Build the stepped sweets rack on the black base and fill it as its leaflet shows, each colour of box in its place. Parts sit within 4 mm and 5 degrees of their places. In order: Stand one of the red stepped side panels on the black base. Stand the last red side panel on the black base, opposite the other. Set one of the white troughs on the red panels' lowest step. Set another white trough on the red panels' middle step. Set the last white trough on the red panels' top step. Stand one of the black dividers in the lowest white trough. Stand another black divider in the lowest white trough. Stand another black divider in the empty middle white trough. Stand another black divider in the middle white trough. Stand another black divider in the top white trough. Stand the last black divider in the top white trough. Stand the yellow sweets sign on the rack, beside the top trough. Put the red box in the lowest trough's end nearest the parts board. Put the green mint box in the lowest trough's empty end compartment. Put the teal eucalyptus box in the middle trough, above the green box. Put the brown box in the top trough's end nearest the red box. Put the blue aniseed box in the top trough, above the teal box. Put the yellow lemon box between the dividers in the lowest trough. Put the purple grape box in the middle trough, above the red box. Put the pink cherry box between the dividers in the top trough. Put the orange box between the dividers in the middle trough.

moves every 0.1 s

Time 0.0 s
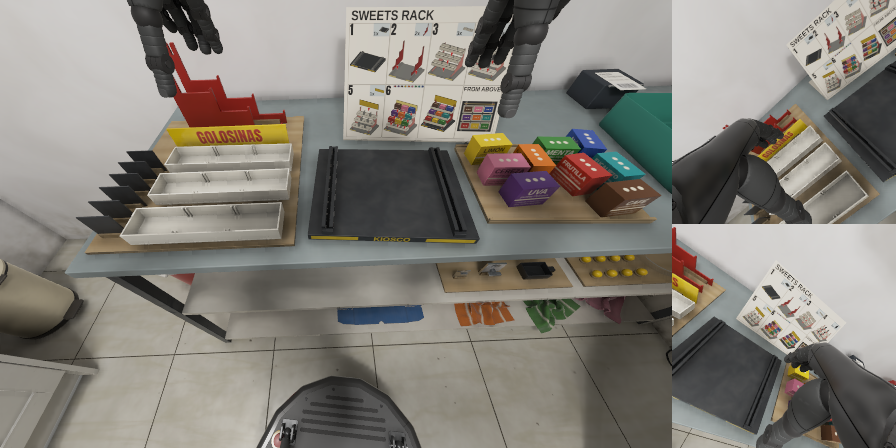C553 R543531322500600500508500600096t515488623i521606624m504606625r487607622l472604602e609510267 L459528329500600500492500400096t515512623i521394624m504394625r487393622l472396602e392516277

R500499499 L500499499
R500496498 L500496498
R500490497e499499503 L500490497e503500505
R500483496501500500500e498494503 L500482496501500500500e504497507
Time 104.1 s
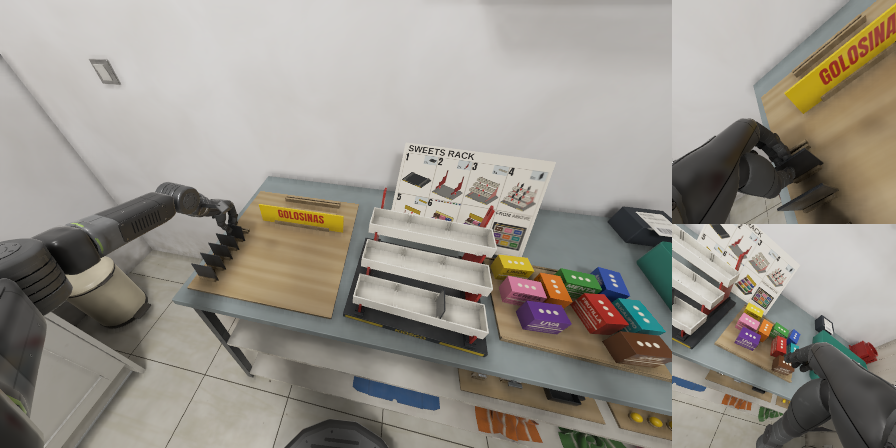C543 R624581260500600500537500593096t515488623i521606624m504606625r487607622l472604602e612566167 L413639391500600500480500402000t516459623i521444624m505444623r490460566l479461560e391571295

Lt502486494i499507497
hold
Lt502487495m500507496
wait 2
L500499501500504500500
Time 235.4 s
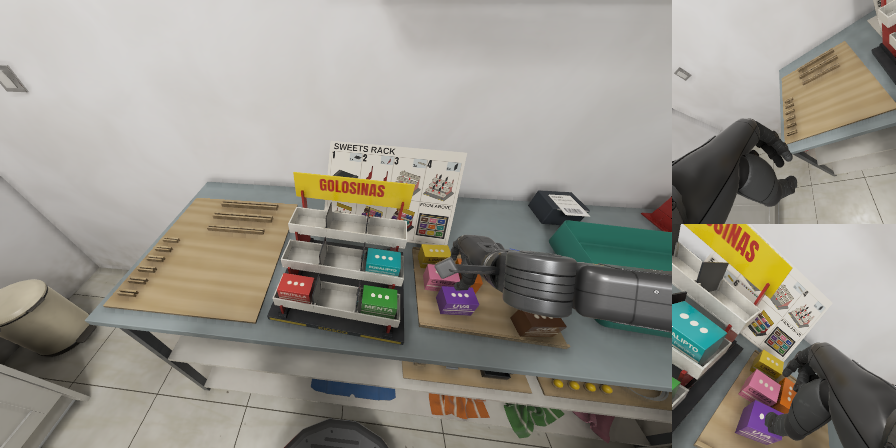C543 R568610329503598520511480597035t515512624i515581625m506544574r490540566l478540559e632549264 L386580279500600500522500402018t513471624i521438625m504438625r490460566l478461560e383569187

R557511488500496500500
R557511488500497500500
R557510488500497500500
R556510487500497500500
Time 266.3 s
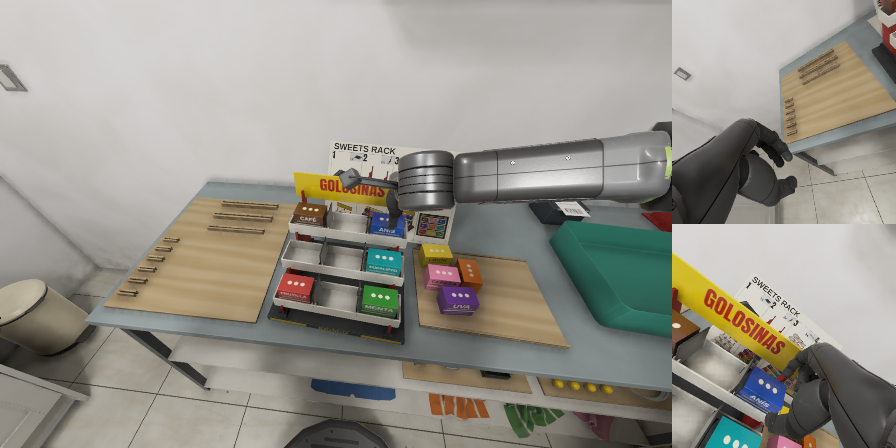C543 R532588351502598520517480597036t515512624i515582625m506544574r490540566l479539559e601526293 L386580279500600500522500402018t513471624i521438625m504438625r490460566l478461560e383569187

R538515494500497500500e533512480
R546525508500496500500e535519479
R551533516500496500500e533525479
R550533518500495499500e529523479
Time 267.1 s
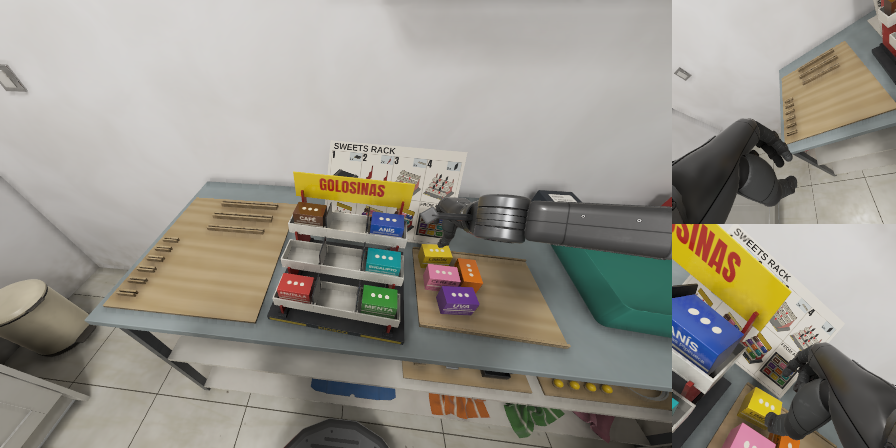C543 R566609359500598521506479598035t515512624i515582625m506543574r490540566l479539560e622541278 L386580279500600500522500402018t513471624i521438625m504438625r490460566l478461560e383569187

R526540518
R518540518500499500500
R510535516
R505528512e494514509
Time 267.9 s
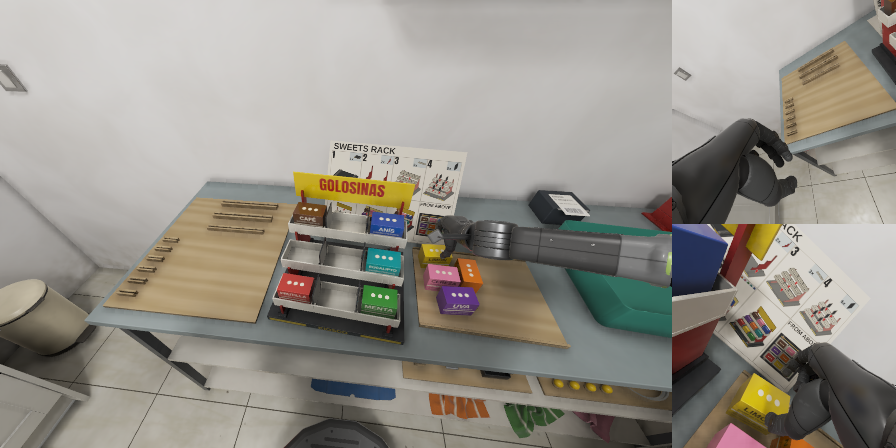C543 R574629367500598521504479598035t515512624i515582625m506543574r490540566l479539560e621551281 L386580279500600500522500402018t513471624i521438625m504438625r490460566l478461560e383569187

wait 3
R500500501
hold
hold
R499508503t500497500i500503500
R499515505500501499500
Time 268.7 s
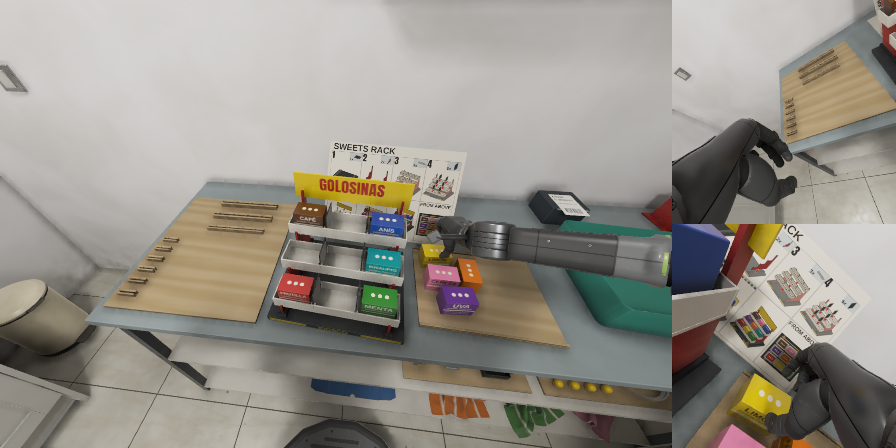C543 R573631368500598521504479598037t515511624i515583625m506543574r490540566l479539560e620552282 L386580279500600500522500402018t513471624i521438625m504438625r490460566l478461560e383569187

R499521504i500502500
R500521502
R500517501
R501510501
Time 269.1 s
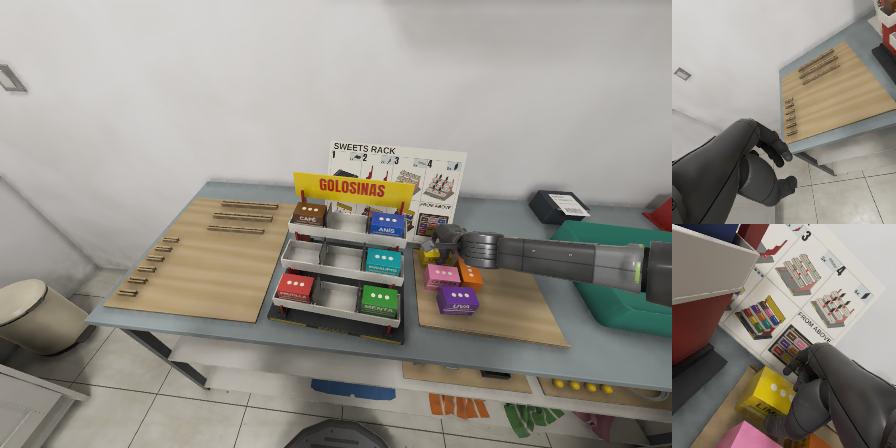C543 R573638368501598521505479598039t515510624i515584625m506543574r490540566l479539560e618557283 L386580279500600500522500402018t513471624i521438625m504438625r490460566l478461560e383569187

hold
R501501500
hold
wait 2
Rt500505500i500495500
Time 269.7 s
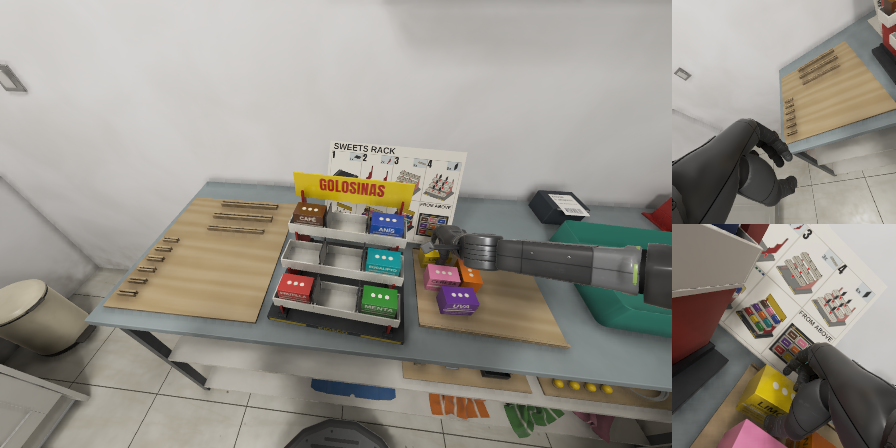C543 R573639368501598521505479598039t515510624i515584625m506543574r490540566l479539560e618558284 L386580279500600500522500402018t513471624i521438625m504438625r490460566l478461560e383569187

hold
Rt500505500i500495500
Rt500499500i500495500
Ri500495500
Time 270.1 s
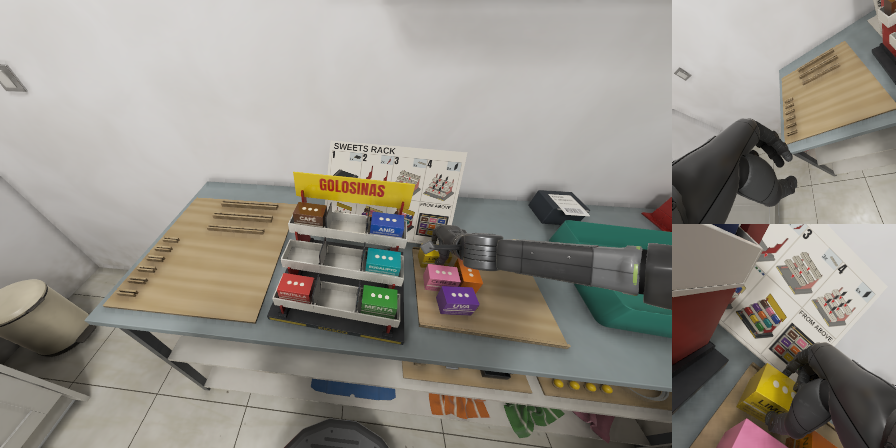C543 R573639368501598521505479598032t515514624i515578625m506543574r490540566l478539560e618558284 L386580279500600500522500402018t513471624i521438625m504438625r490460566l478461560e383569187

Ri500495500
Rt500501500i500499500
Rt501507499i501494499m500500499r500500499l500500499
Rt501516498i502486497m500500497r500500497l501500498
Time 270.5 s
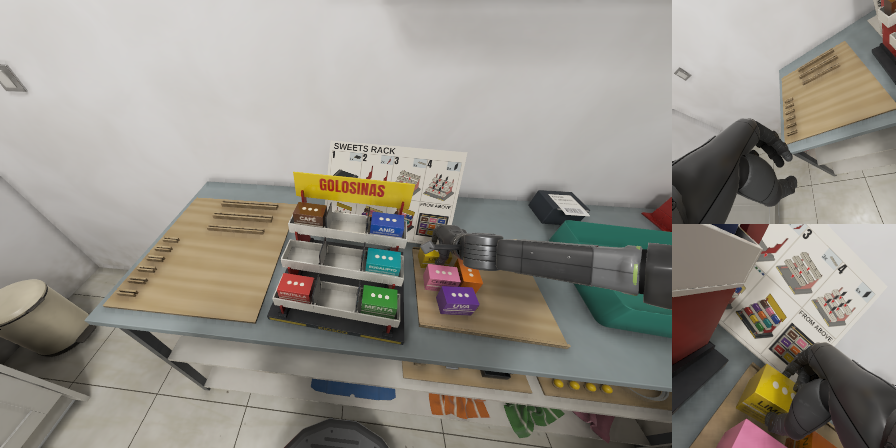C543 R573639368501598521505479598030t515514624i515574625m506543573r490540566l478539559e618558284 L386580279500600500522500402018t513471624i521438625m504438625r490460566l478461560e383569187

Rt502523496i503479495l501500497
R500494501t501523496i502479494m500500497r500500497
R500485501t501524495i502477494m500500497r500500497l501500497
R501476501m500500497r500500497e502484498
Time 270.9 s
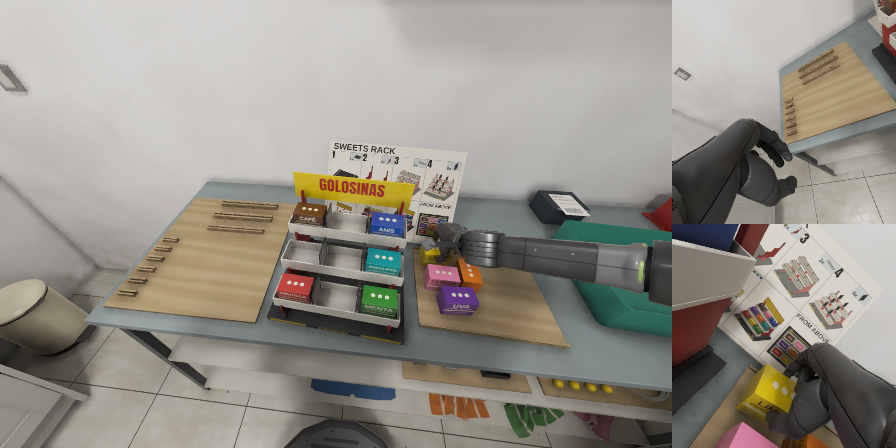C543 R573635368501598521505479598028t515515624i515573625m506544569r490540562l479539556e619557283 L386580279500600500522500402018t513471624i521438625m504438625r490460566l478461560e383569187

R501474500m500500497r500500497l500501498e504482495
R500479500m500500497r500500497l500500498e503486496
R500489500e500493500
Rm500500497r500501498l500501498
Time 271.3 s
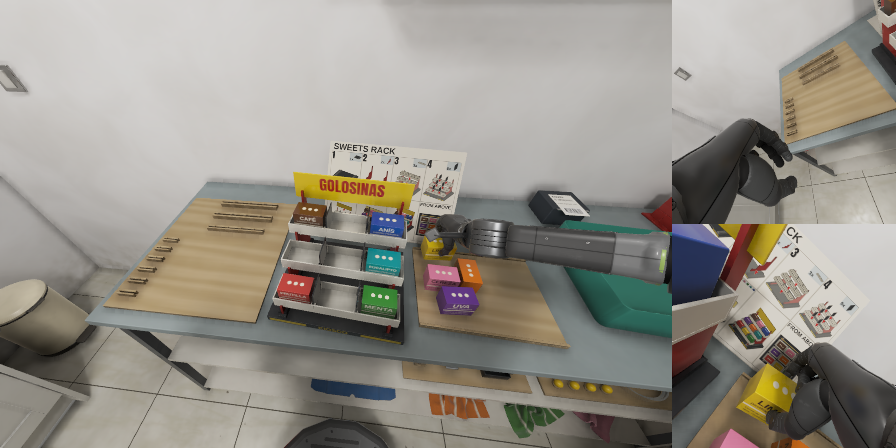C543 R573628368501598521505479598028t515515624i515573625m507544566r491540559l479539553e620551282 L386580279500600500522500402018t513471624i521438625m504438625r490460566l478461560e383569187

hold
hold
R500487499m500501498r499501499l500501499
R500472497
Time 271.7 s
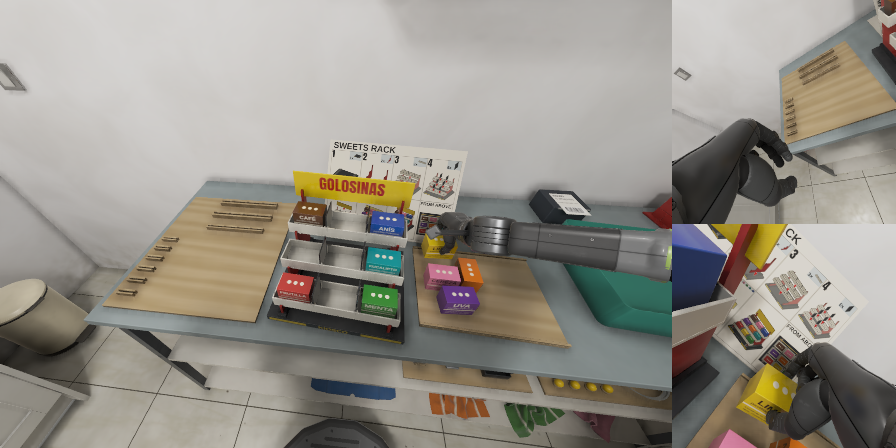C543 R573625368501598521505479598029t515515624i515573625m507544563r490541557l479541552e620550282 L386580278500600500522500402018t513471624i521438625m504438625r490460566l478461560e383569187

R500454495
R499445493r500501499l500501499e506469486
R498439493e505467485
R498439492e504467484
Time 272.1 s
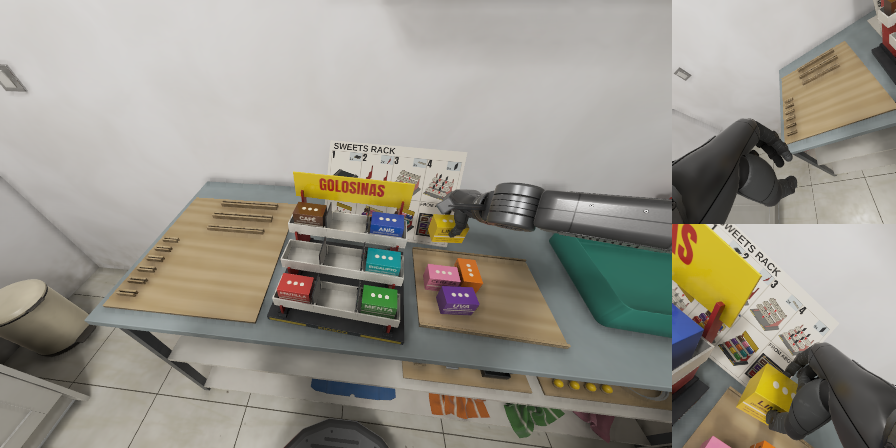C543 R573604365501598521505479598029t515515624i515573625m507545563r490542556l478542551e622540277 L386580279500600500522500402018t513471624i521438625m504438625r490460566l478461560e383569187

R493441490e502472486
R485444487e499473489
R471457482500501500500e493477498
R458470478500502500500e487479507
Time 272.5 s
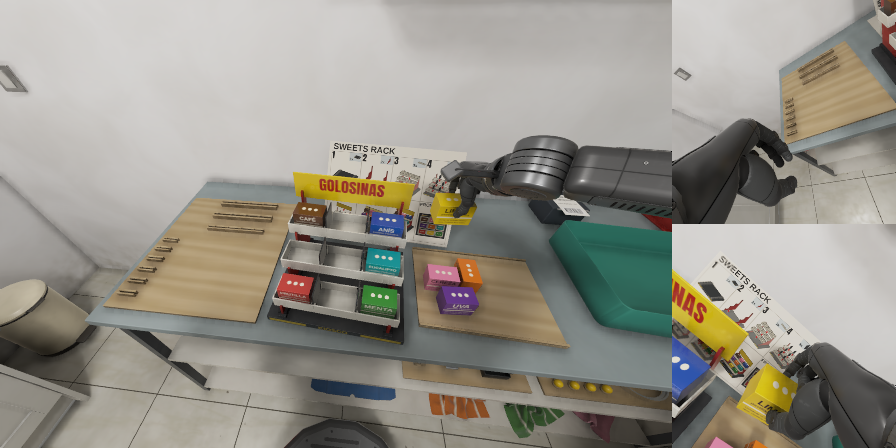C543 R565585359501598522506478597029t515515624i515573625m507545563r490542556l478542551e622530273 L386580279500600500522500402018t513471624i521438625m504438625r490460566l478461560e383569187

R449486475499502500500e480483517
R445495475499503500500e474483523
R445501475499503501500e469484526
R444502475500503501500e464484528
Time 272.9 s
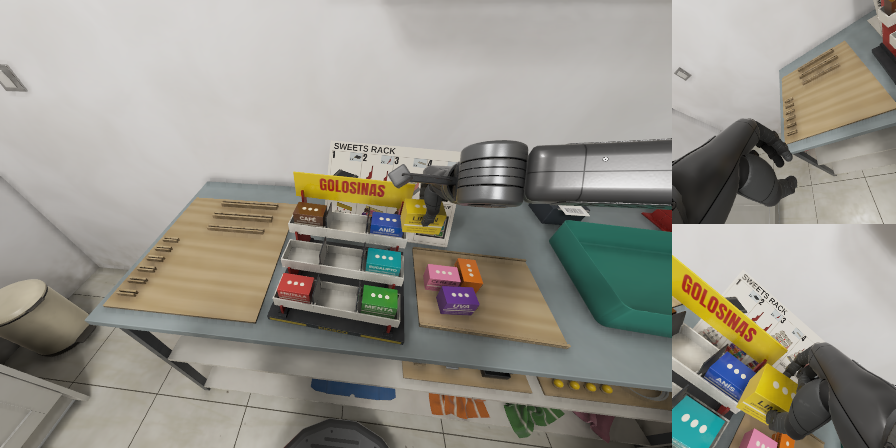C543 R544583348502598521510479597029t515515624i515573625m507545563r490542556l478542551e613523280 L386580279500600500522500402018t513471624i521438625m504438625r490460566l478461560e383569187

R445502474499503501500e459486529
R446503474499503500500e454487529
R446503475499503500500e449487527
R446503475e445488524
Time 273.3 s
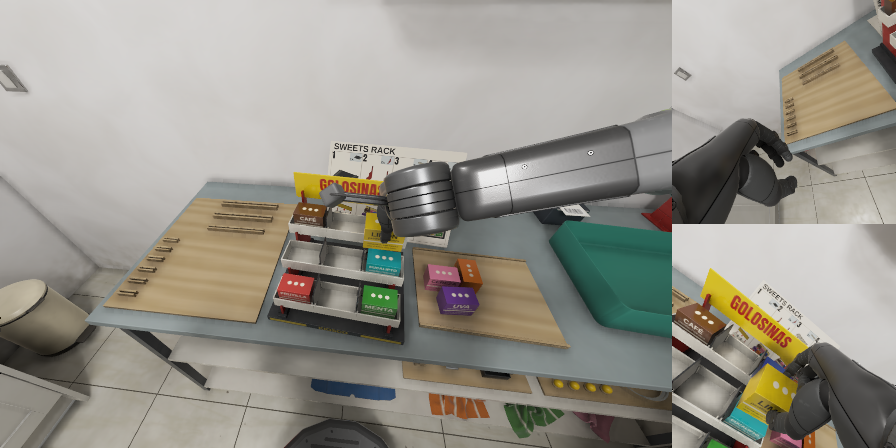C543 R522584337502598520514479597029t515515624i515573625m507545563r490542556l478542551e595518291 L386581279500600500522500402018t513471624i521438625m504438625r490460566l478461560e383569187

R448507476500502501500
R452514478500503501500
R462525482
R472534487499501500500e459515517
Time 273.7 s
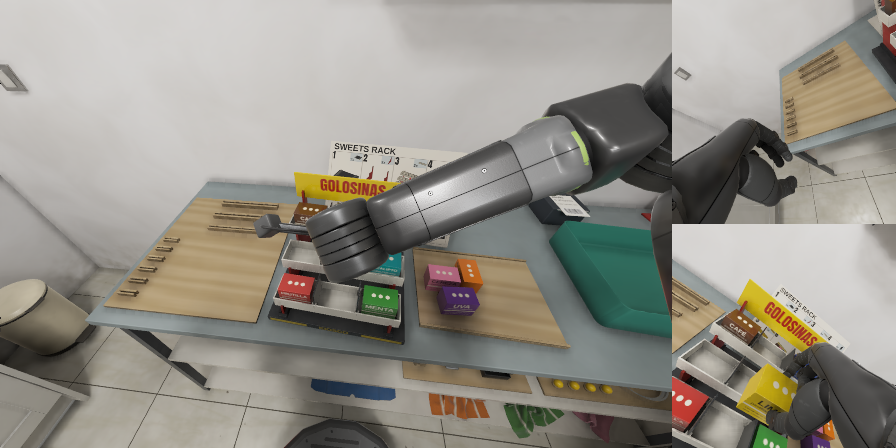C543 R504591329502598521517479596029t515515624i515573625m507545563r490542556l478542551e574518300 L386581279500600500522500402018t513471624i521438625m504438625r490460566l478461560e384569187

R485541493e470521515
R493542497e478523513
R499537499
R501530500
